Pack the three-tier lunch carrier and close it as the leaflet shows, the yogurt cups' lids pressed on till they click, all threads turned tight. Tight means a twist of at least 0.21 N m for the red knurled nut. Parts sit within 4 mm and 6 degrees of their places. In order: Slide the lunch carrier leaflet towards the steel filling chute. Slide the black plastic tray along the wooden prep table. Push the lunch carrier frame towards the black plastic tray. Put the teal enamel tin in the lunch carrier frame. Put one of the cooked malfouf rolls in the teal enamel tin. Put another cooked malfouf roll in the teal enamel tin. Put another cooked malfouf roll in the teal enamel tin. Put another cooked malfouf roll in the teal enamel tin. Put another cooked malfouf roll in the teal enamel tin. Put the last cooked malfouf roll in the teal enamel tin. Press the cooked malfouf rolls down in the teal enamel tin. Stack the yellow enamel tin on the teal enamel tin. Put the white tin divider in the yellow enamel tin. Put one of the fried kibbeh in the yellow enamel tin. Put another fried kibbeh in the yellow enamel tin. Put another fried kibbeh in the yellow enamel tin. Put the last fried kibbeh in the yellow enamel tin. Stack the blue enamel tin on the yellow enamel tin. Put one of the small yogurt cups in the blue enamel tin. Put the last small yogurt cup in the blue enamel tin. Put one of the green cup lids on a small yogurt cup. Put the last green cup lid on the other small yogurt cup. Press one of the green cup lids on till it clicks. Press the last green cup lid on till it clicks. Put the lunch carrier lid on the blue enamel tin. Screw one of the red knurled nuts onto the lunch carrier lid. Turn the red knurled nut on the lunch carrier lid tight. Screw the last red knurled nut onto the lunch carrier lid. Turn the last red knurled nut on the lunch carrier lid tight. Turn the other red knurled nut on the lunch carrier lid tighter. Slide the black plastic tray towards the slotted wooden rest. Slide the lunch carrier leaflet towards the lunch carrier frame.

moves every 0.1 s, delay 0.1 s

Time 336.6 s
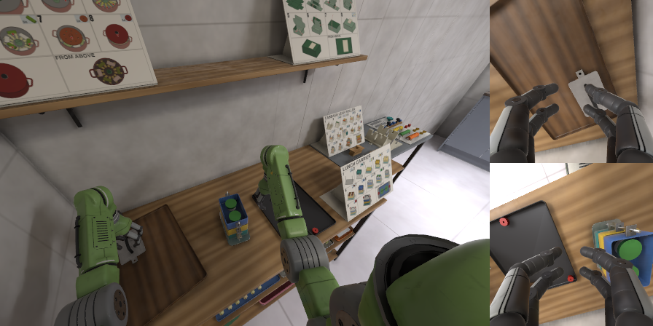C540 R528658371500600500401500484027t519479647i518521646m482521647r482479647e539618298 L389673338500600500401500483040t518528646i518472646m482472647r482528647e426620270

hold
hold
L497501501501498500500
L494504504501495501500
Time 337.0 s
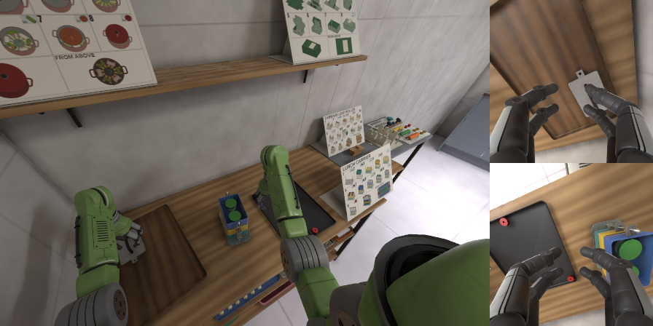C540 R528658371500600500401500484027t519479647i518521646m482521647r482479647e539618298 L389673338500600500401500483040t518528646i518472646m482472647r482528647e426620270

L487508508502490502500
L481512512504486502500
L474516516505481503500
L470518518506478503500
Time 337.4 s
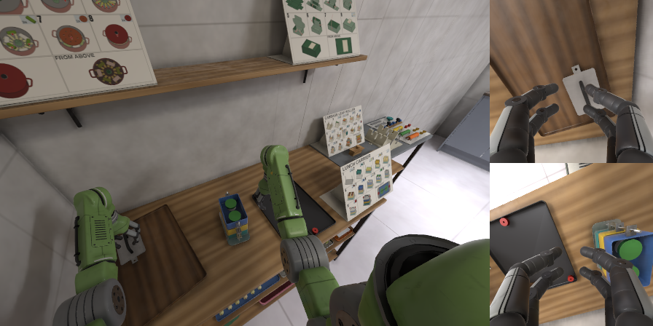C540 R528658371500600500401500484027t519479647i518521646m482521647r482479647e539618298 L384677342498600503405499470040t518528646i518472646m482472647r482528647e423620273

L472517517506480503500
L477513514506483503500
L485509509505488502500
L492504505504493501500
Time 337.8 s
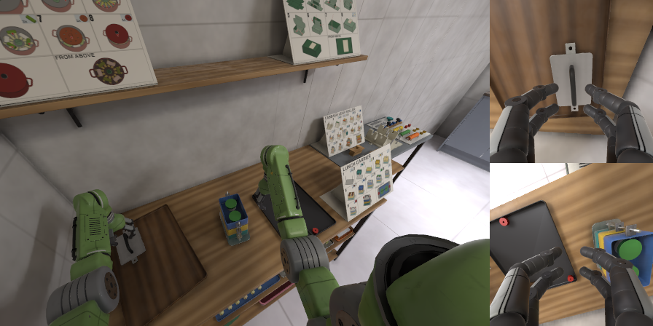C540 R528658371500600500401500484027t519479647i518521646m482521647r482479647e539618297 L372684349493599508417499444040t518528646i518472646m482472647r482528647e418618278

L497501501502497501500
hold
hold
hold
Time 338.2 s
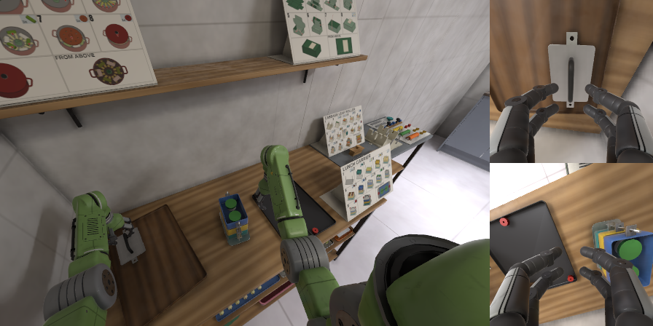C540 R528658371500600500401500484027t519479647i518521646m482521647r482479647e539618298 L370686351492599511421500438040t518528646i518472646m482472647r482528647e416617279

L501505500
L501511500
L501517499
L501521498
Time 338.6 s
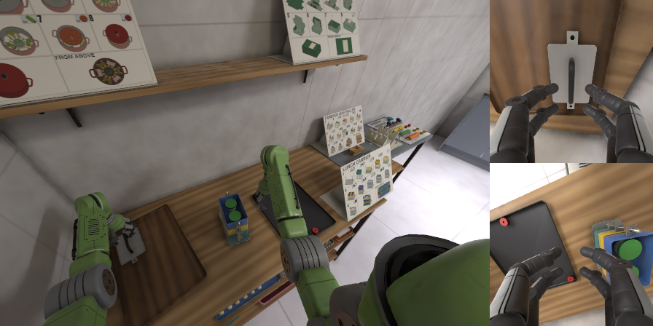C540 R528658371500600500401500484027t519479647i518521646m482521647r482479647e539618298 L370689352492599511421500438040t518528646i518472646m482472647r482528647e416617280

L501519498
L501514498
L501506499
hold
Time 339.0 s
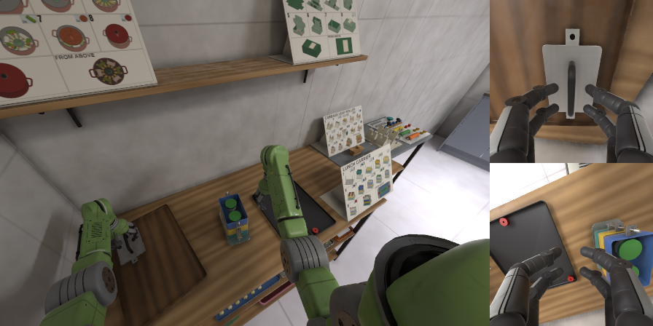C540 R528658371500600500401500484027t519479647i518521646m482521647r482479647e539618298 L370696351492599511421500438040t518528646i518472646m482472647r482528647e416617280

hold
hold
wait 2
Lt500495500i500505500m500505500r500495500
hold
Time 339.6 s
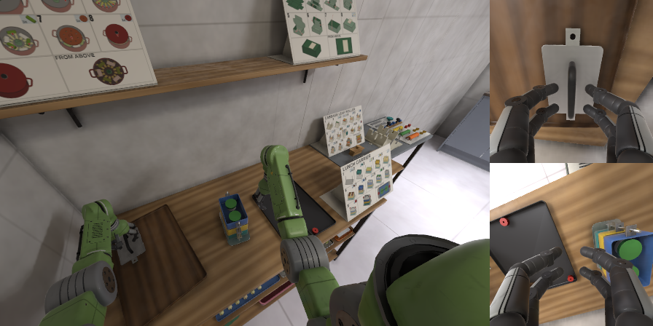C540 R528658371500600500401500484027t519479647i518521646m482521647r482479647e539618298 L370697351492599511421500438040t518528646i518472646m482472647r482528647e416617280

Li500505500m500505500r500495500
Lt500496500i500505500m500505500r500495500
Lt500496500i500505500m500505500r500495500
Lt500496500i500505500m500505500r500495500
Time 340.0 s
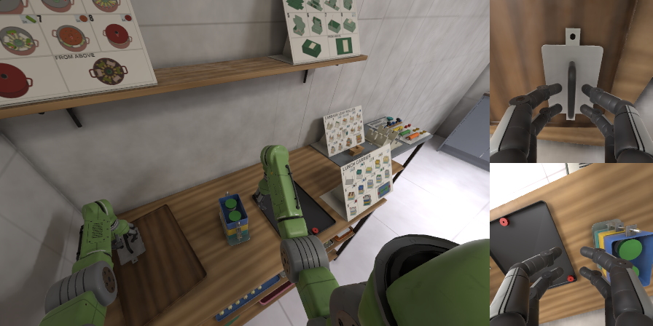C540 R528658371500600500401500484027t519479647i518521646m482521647r482479647e539618298 L370697351492599511421500438026t518521646i518479647m482479647r482521647e416617280

Lt500496500i500505500m500505500r500495500
Lt500496500i500505500m500505500r500495500
Lt500496500i500505500m500505500r500495500
Lt500496500i500505500m500505500r500495500
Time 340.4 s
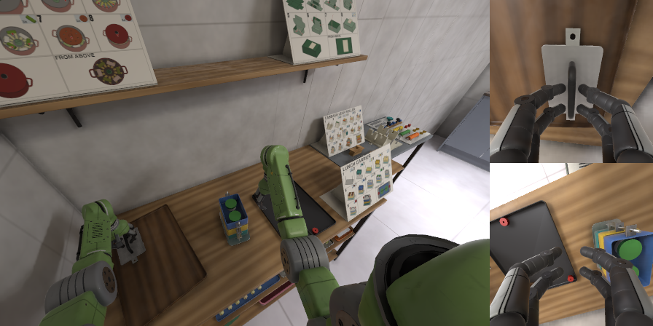C540 R528658371500600500401500484027t519479647i518521646m482521647r482479647e539618298 L370697351492599511421500438017t518517646i518484647m482484647r482516647e416617280

Lt500496500i500505500m500505500r500495500
Lt500496500i500505500m500505500r500495500
Lt500496500i500505500m500501500r500499500
Lt500499500i500502499m500503499r500497499
Lt500492496i500514493m500515493r500485493
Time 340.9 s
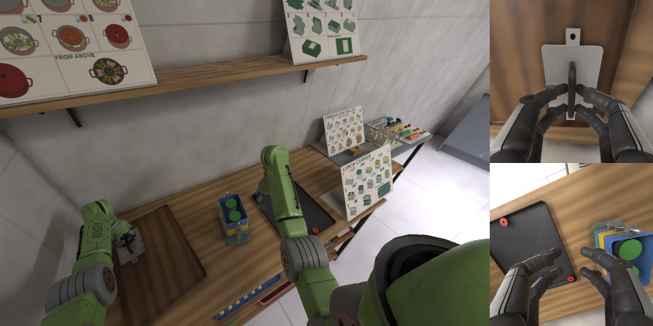C540 R528658371500600500401500484027t519479647i518521646m482521647r482479647e539618298 L370697351492599511421500438008t518513647i518488647m482488647r482513647e416618280

Lt500484492i500525486m500526486r500474486
Lt500478488i500531481m500532481r500467481
Lt500480489i500530482
L501495498i500527484
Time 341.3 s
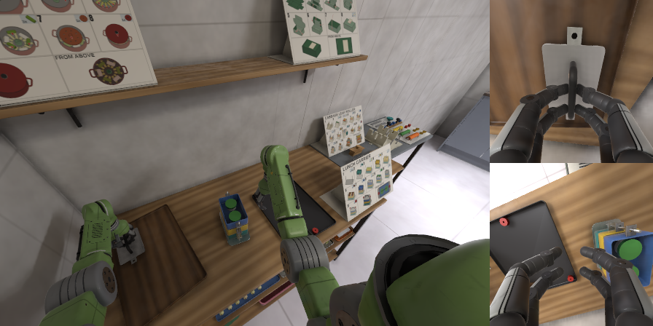C540 R528658371500600500401500484027t519479647i518521646m482521647r482479647e539618297 L370697352491599511421500438000t518509645i518493645m482490646r482511646e416618280

L501490498t500485492i500523486
L501480499m500523486r500477486
L502469498t500504503i500494503m500493504r500504503
L507464498500503500500t500506503r500501503
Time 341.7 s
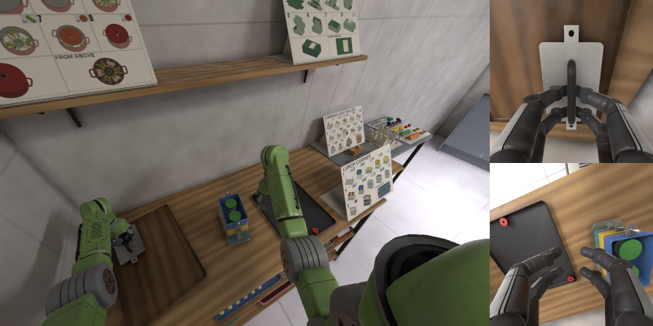C540 R528658371500600500401500484027t519479647i518521646m482521647r482479647e539618297 L370693351491599511421500438000t518506644i518497643m482497643r482504644e416618279

L516467499499508500500t500503501i500496502m500495502r500504502
L528472500498514500500t500493497i500511495m500510496r500491496
L539477500498519500500t500483491i500524487m500524487r500478487
L546480500498523499500t500479489i500530482m500529482r500472482
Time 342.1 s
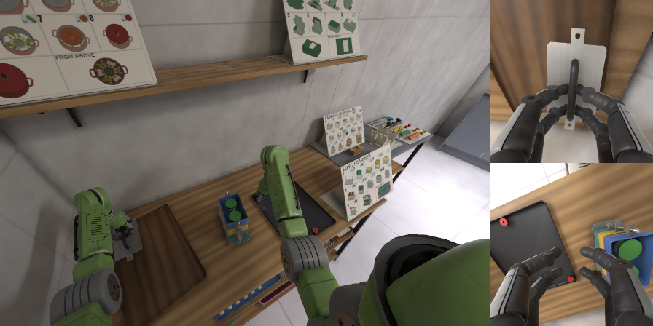C540 R528658371500600500401500484027t519479647i518521646m482521647r482479647e539618298 L378678351493599512413499451000t518509645i518495645m482495645r482504645e423620276

L549480500498525499500i500525484m500524485
L549479500499525499500t500482490i500525484m500525484r500474483
L550479500499525499500t500505502i500494503m500499503r500500502
L550479500499526499500t500496498i500506497m500507497r500491496
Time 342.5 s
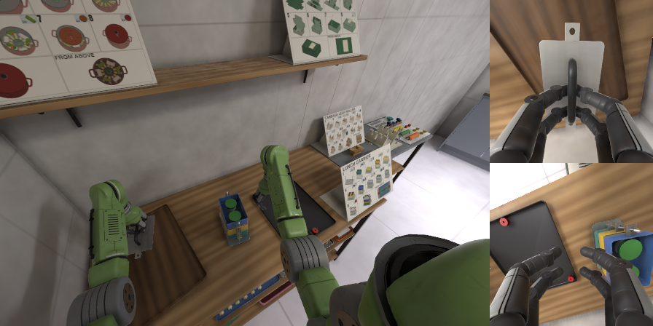C540 R528658371500600500401500484027t519479647i518521646m482521647r482479647e539618298 L396671351496599512402499480000t518507645i518498644m482497644r482504645e429622274

L550479500499526499500t500488494i500518490m500518490r500480489
L549480500499525499500t500499500i500501500m500502499r500497499
L549479500499525499500t500493497i500511495m500512494r500487494
L549479499500525499500t500485492i500521488m500523487r500477486
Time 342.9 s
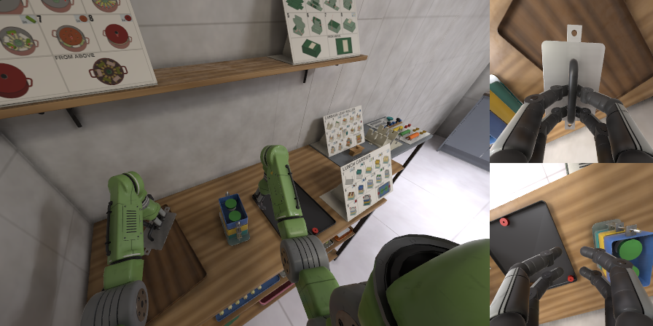C540 R528658371500600500401500484027t519479647i518521646m482521647r482479647e539618298 L417662352501599512402499518000t518508645i518498644m482497645r482503645e437620272

L549480499501525499500t500480489i500527482m500529481r500470480
L544481499501523499500i500525483
Re500501502 L538483500500520499500i500525483e512486502
L528488500500515499500
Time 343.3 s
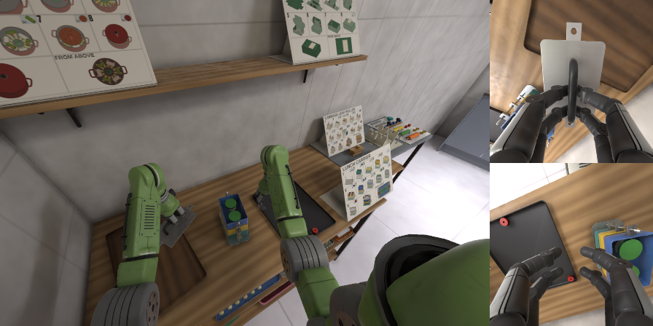C540 R528658371500600500401500484027t519479647i518521646m482521647r482479647e539618298 L439653352506599512416499554000t518507645i518498644m482496645r482504646e446615272

L518492499500510499500m500529482
L510496498500505499500r500469480
hold
hold
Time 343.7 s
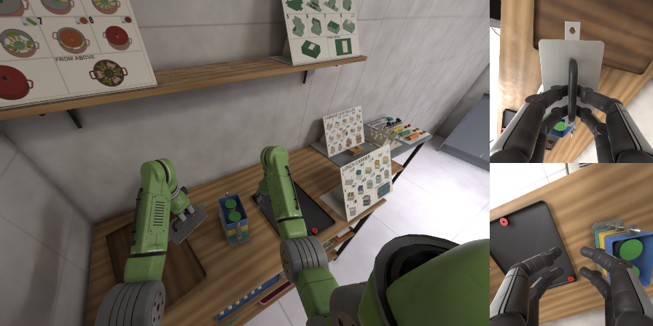C540 R528659371500600500401500484027t519479647i518521646m482521647r482479647e539619298 L446651352508599511424500565000t518508645i518498644m482497645r482505646e447614272

hold
Lm500529481
Lr500468479
B501494504
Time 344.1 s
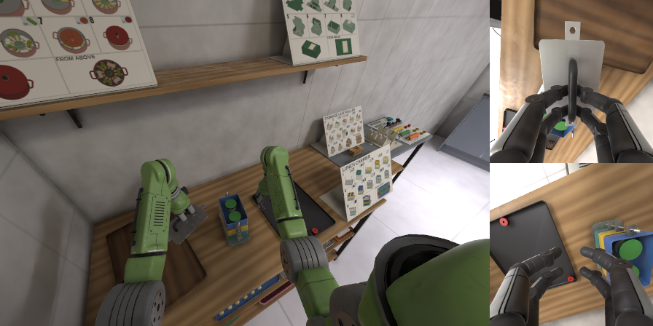C540 R528659371500600500401500484027t519479647i518521646m482521647r482479647e539619298 L447651352509599511424500565000t518508645i518498644m482496645r482506647e447614272

B504483509
B507471515
B510461521
L507499503 B511453525
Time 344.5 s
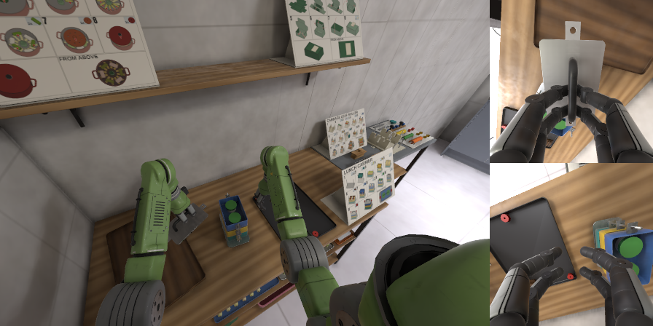C540 R529658372500600500401500484027t519479647i518521646m482521647r482479647e541619300 L448651353509599511424500565000t518508645i518498644m482496645r482506647e450615274

B513448527
B513447528
B513449527
B511454525
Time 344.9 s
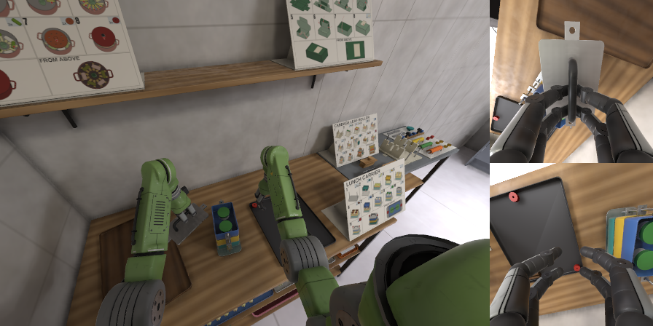C540 R527659371499600500401499484027t519479647i518521646m482521647r482479647e538619298 L446651352508599510424500565000t518508645i518498644m482496645r482506647e446614272

B509461521
B507471516
B504482509
hold
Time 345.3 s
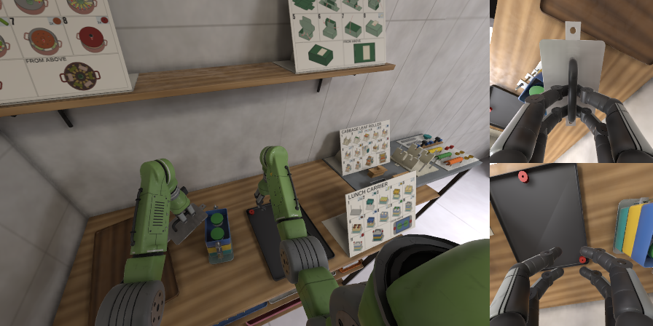C540 R527659370499600500401499484027t519479647i518521646m482521647r482479647e537619297 L446651351508599510424500565000t518508645i518498644m482496645r482506647e446614271

hold
hold
hold
hold
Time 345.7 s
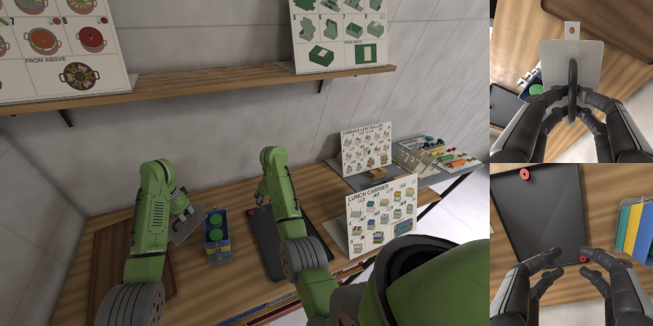C540 R527658371500600500401500484027t519479647i518521646m482521647r482479647e539619298 L446651351509599511424500565000t518508645i518498644m482496645r482506647e447615272

hold
R502500500 L502499500
hold
hold
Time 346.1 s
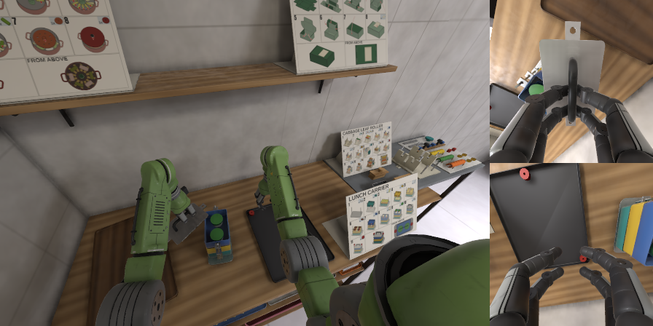C540 R528659371500600500401500484027t519479647i518521646m482521647r482479647e538619298 L447651352509599510424500565000t518508645i518498644m482496645r482506647e447614272

hold
hold
L503499499500497500500
L507500500501493500500
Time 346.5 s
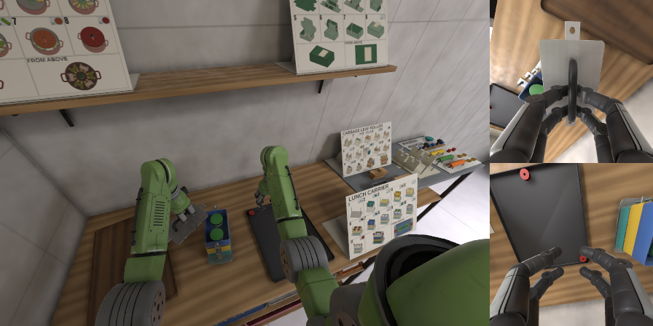C540 R528658371500600500401500484027t519479647i518521646m482521647r482479647e539619298 L447651352509599511424500565000t518508645i518498644m482496645r482506647e447614272

L514500501502488501500
L520501502502482501500
L525500503503477500500
L528501503504474500500
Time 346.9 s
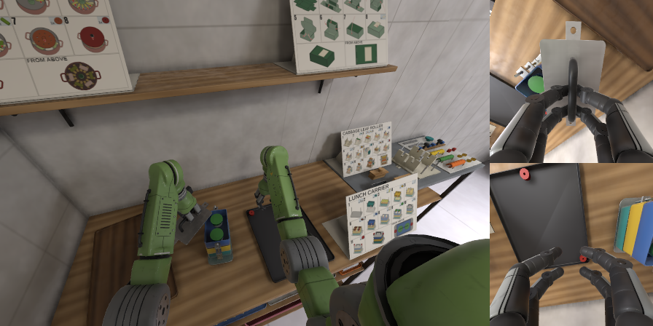C540 R528659371500600500401500484027t519479647i518521646m482521647r482479647e539619298 L452652353506599514413498550000t518508645i518498644m482496645r482506647e450617271

L529502504504473500500
L529502504504473499500
L527501503505475498500
L523501503505478498500
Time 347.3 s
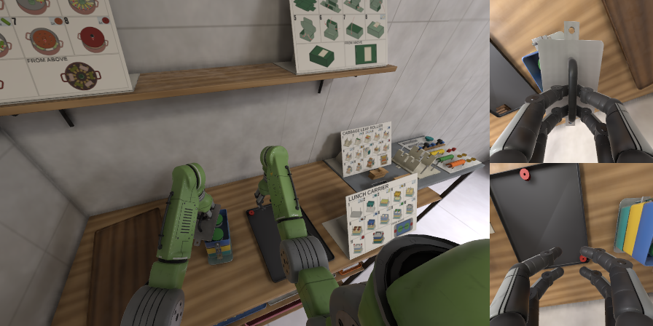C540 R528659371500600500401500484027t519479647i518521646m482521647r482479647e539619298 L464653355499598520401496512000t518508645i518498644m482496645r482506647e457621271

L516501502504485498500
L510501501502491499500
L504504500501495500500
L500507499
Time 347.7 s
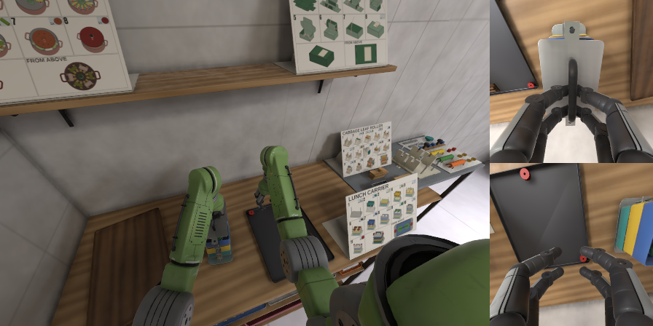C540 R528659371500600500401500484027t519479647i518521646m482521647r482479647e538619298 L472654357495597525401498488000t518508645i518498644m482496645r482506647e461624271

L499505498
hold
hold
L500499498
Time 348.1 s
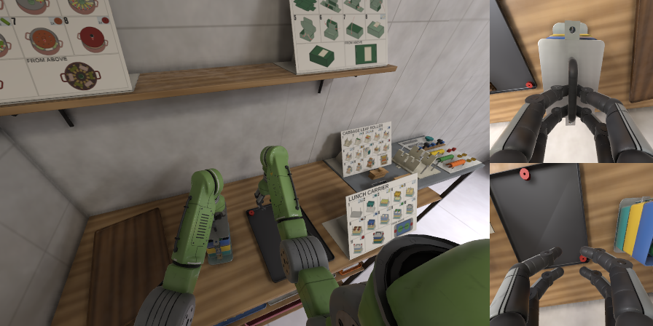C540 R528659371500600500401500484027t519479647i518521646m482521647r482479647e539619298 L472656357495597525401498486000t518508645i518498644m482496645r482506647e461625271

hold
L499499498
hold
L499499498
hold
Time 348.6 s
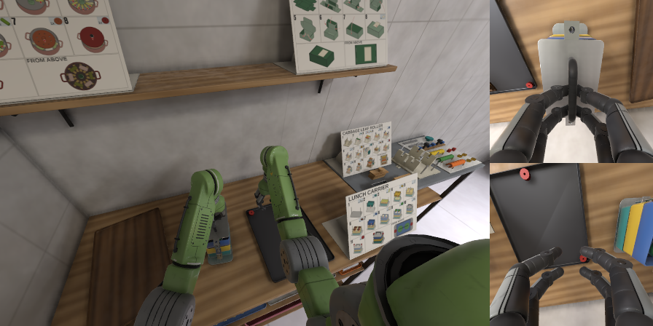C540 R528659371500600500401500484027t519479647i518521646m482521647r482479647e538619298 L472656357495597525401498486000t518508645i518498644m482496645r482506647e461625271

hold
L499501498
L500503497
L500504497
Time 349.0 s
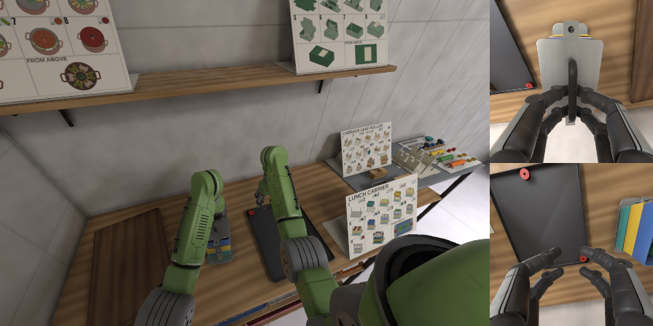C540 R528659371500600500401500484027t519479647i518521646m482521647r482479647e538619298 L472657357495597525401498486000t518508645i518498644m482496645r482506647e461625270

L499504498
hold
hold
hold
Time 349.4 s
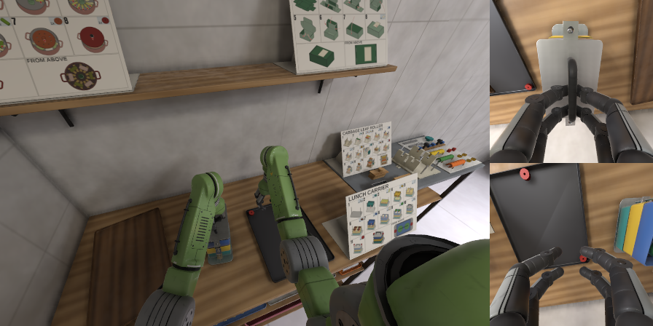C540 R528659371500600500401500484027t519479647i518521646m482521647r482479647e538619298 L472659356495597525401498486000t518508645i518498644m482496645r482506647e461626270

hold
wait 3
L499502499e500507503
L499505499e500508503
L499506498e499505501
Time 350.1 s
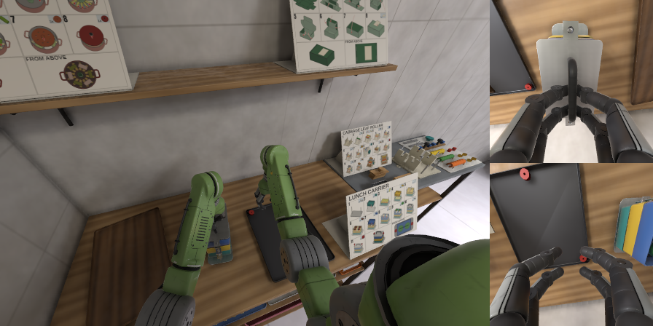C540 R528657371500600500401500484027t519479647i518521646m482521647r482479647e538618298 L472658357495597525401498486000t518508645i518498644m482496645r482506647e461625270

L500505498e499501500
Le499501499
hold
hold
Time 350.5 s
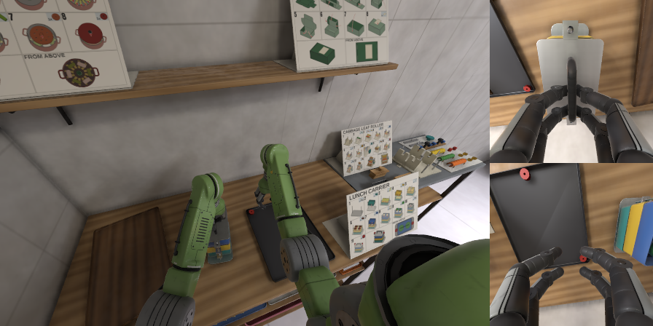C540 R528657371500600500401500484027t519479647i518521646m482521647r482479647e538618298 L472660356495597525401498486000t518508645i518498644m482496645r482506647e461627270

hold
L500498500498501500500
L500498501496501501500
L500499502494501501500
L500499503493502500500
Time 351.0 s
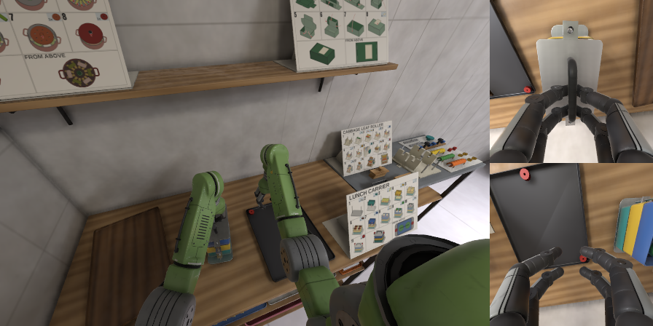C540 R528657371500600500401500484027t519479647i518521646m482521647r482479647e538618298 L472660357494597522401497487000t518508645i518498644m482496645r482506647e461625272

L500499502494501499500
L500499501495501499500
hold
L499498498499500500500
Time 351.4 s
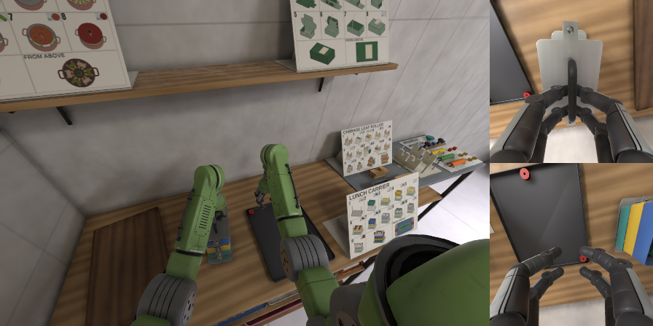C540 R528657371500600500401500484027t519479647i518521646m482521647r482479647e538618298 L473660358495599513401497489000t518508645i518498644m482496645r482506647e461621277

hold
hold
hold
hold
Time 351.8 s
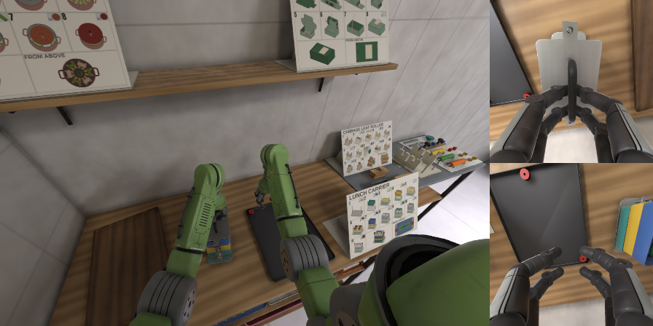C540 R528657371500600500401500484027t519479647i518521646m482521647r482479647e538618298 L473660358495599512401496489000t518508645i518498644m482496645r482506647e461620277

hold
L499499499
L499500499
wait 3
L500498499499500501500
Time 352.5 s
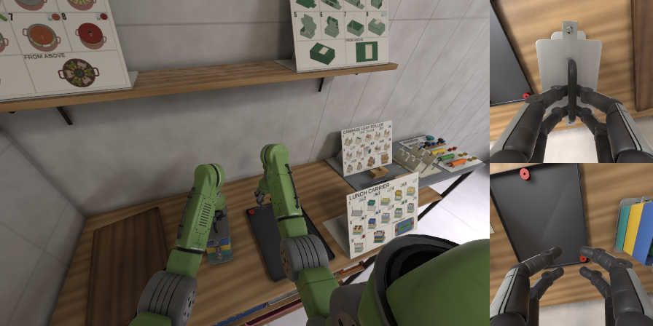C540 R528657371500600500401500484027t519479647i518521646m482521647r482479647e538618298 L473660358495599512401496489000t518508645i518498644m482496645r482506647e461620278

L500498499499499502500
L499498499499499502500
L499499498499499502500
hold
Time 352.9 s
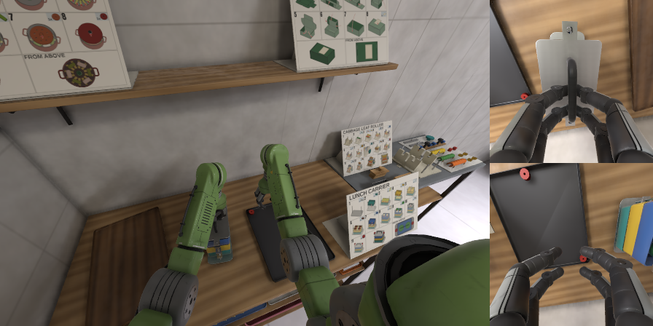C540 R528657371500600500401500484027t519479647i518521646m482521647r482479647e538618298 L472660358492599510401494488000t518508645i518498644m482496645r482506647e462619278

L500499498499500501500
L500499499
L500500499499500500500
L499501500498500499500
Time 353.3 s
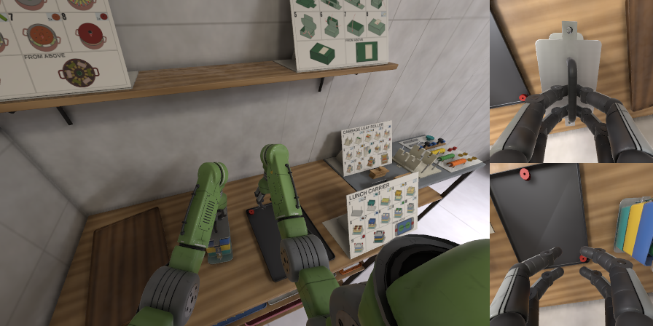C540 R528657371500600500401500484027t519479647i518521646m482521647r482479647e538618298 L473660358491599509401492488000t518508645i518498644m482496645r482506647e463618279

L499501500497500499500
L499502499497500499500
L499502499498500499500
L499501499499500500500
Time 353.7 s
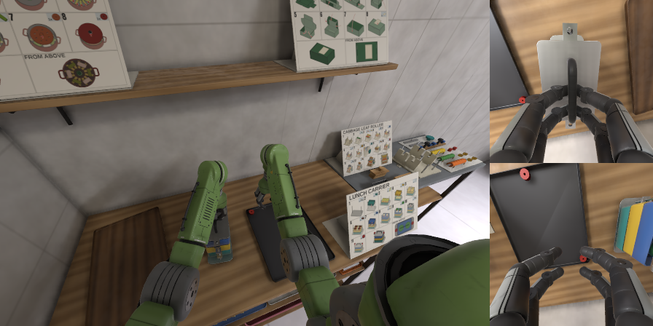C540 R528657371500600500401500484027t519479647i518521646m482521647r482479647e538618298 L472662359492600505401493488000t518508645i518498644m482496645r482506647e463617281

L499500499
hold
hold
hold
L498499499499500499500
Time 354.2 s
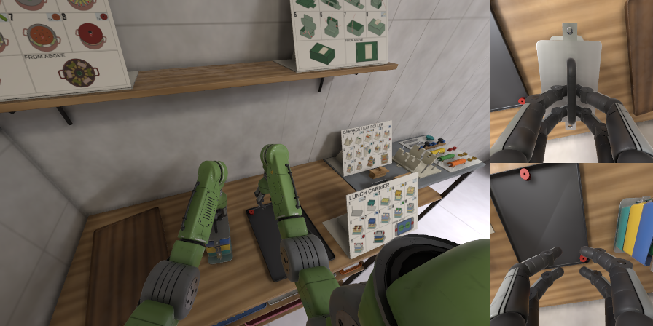C540 R528657371500600500401500484027t519479647i518521646m482521647r482479647e538618298 L472662359492600504401492488000t518508645i518498644m482496645r482506647e463617282

L498499498499499499500
L498499498t500487493i500518490m500521488r500476486
Lt500494497i500508496m500512494r500486493
Lt500501500i500498501m500502499r500496498
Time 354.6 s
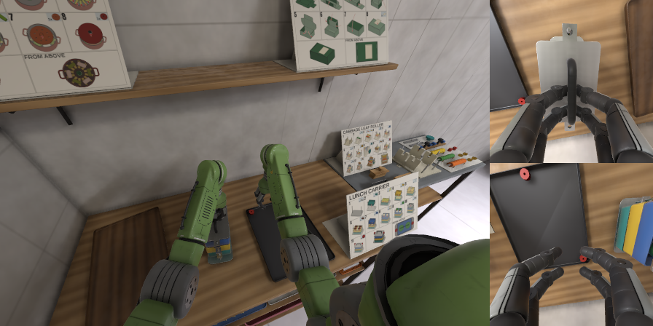C540 R528657371500600500401500484027t519479647i518521646m482521647r482479647e538618298 L472662359493600503401493487000t518508645i518498644m482496646r482506647e462616282

L499500499499500500500i500498500m500502498r500496497
L499501499498500500500t500501499m500502498r500496497
L499502500497500499500t500500499
L499502500497500499500t500492496i500511494m500513493r500485492
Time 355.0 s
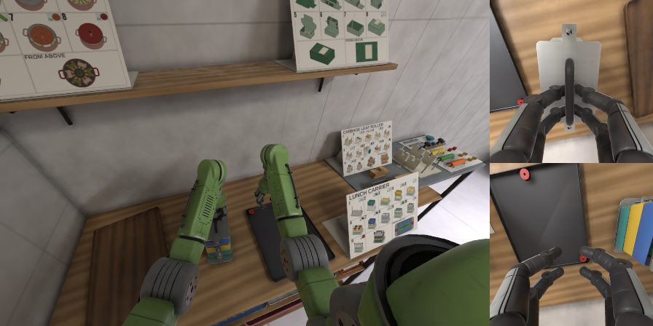C540 R528657371500600500401500484027t519479647i518521646m482521647r482479647e538618298 L472662359493600501401493488000t518510645i518495645m482494645r482507646e462616283

L499501499t500483491i500522486m500524485r500475484
Lt500481489i500525483m500528481r500471480
Lt500488494i500516491m500519489r500480488
Lt500496498i500507497m500509496r500490495
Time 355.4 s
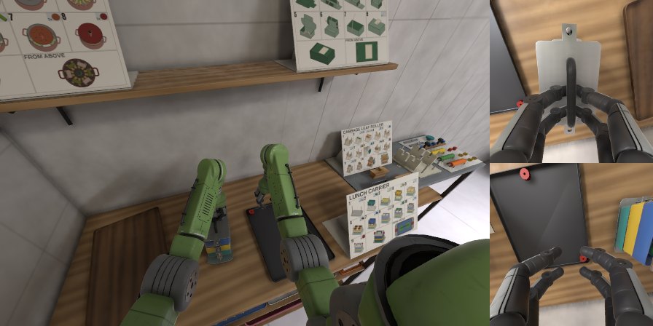C540 R528657371500600500401500484027t519479647i518521646m482521647r482479647e538618298 L472663359493600499401493488000t518508644i518498643m482495644r482505645e462615284

Lt500503501i500497502m500499501r500499500
Lm500499500r500500499
Li500497501
Lt500496498i500505497m500507496r500493496
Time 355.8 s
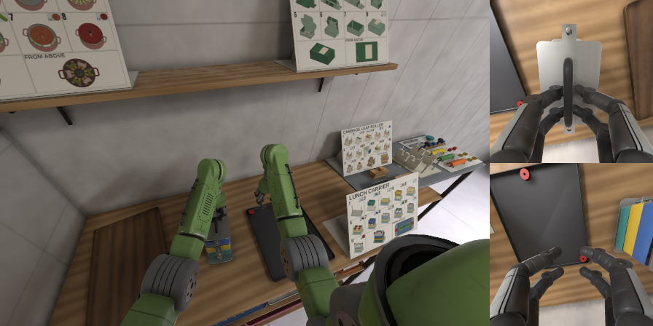C540 R528657371500600500401500484027t519479647i518521646m482521647r482479647e538618298 L472663359493600499401493488000t518511645i518495645m482493645r482507645e462615285

Lt500487494i500517490m500518489r500481489
Lt500481489i500526483m500526482r500473482
Lt500485492i500521487m500523486r500477485
Lt500492496i500512494m500513493r500487493
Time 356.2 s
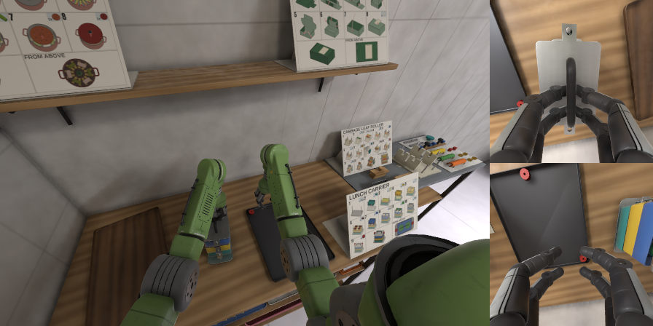C540 R528657371500600500401500484027t519479647i518521646m482521647r482479647e538618298 L472663359493600499401493488000t518508644i518498643m482495643r482505643e462615284

Lt500500499i500502500m500503499r500497499
Lt500504501i500496502m500497501r500502501
Lr500502501
hold
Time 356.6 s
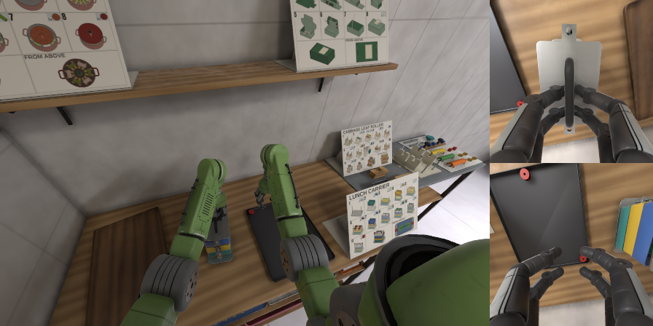C540 R528657371500600500401500484027t519479647i518521646m482521647r482479647e538618298 L472663359493600499401493488000t518511644i518496644m482493644r482507644e462615284

Lt500492497i500510495m500510495r500490495
Lt500483492i500522487m500523487r500478486
Lt500481490i500525483m500526483r500474483
Lt500489495i500516491m500517491r500483491
